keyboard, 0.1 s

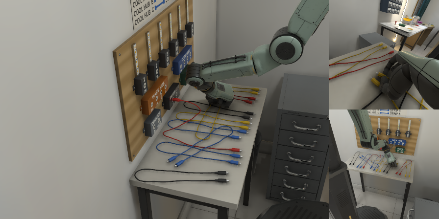R 187 780 1273, -6 91 40, 100 3 8, 0, tips 23 45 128, 26 69 130, 8 53 77, -14 50 70. Base. Camera 780, -3 53 85, 100 6 0

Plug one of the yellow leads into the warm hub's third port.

> r7
